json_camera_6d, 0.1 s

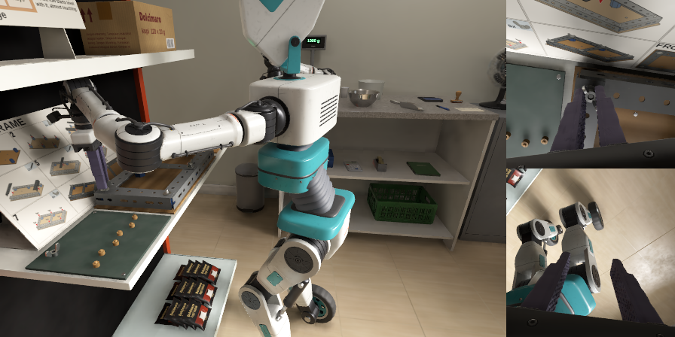R 129 -226 1323, 16 97 15, 86 -22 45, 56. L -431 41 838, 2 91 40, -15 -40 91, 14. Base. Camera 435, -1 -92 -40
{"right": {"position": [0.129, -0.226, 1.323], "rotation": [-0.475, -0.058, 0.878, 0.864, -0.217, 0.454], "gripper": 0.056}, "left": {"position": [-0.431, 0.041, 0.838], "rotation": [-0.989, 0.076, -0.127, -0.147, -0.397, 0.906], "gripper": 0.014}, "base": [0.000, 0.000, 0.000]}

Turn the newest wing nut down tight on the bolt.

{"right": {"position": [0.129, -0.226, 1.323], "rotation": [-0.475, -0.058, 0.878, 0.865, -0.216, 0.454], "gripper": 0.056}, "left": {"position": [-0.431, 0.041, 0.838], "rotation": [-0.945, -0.115, 0.306, 0.326, -0.385, 0.863], "gripper": 0.000}, "base": [0.000, 0.000, 0.000]}
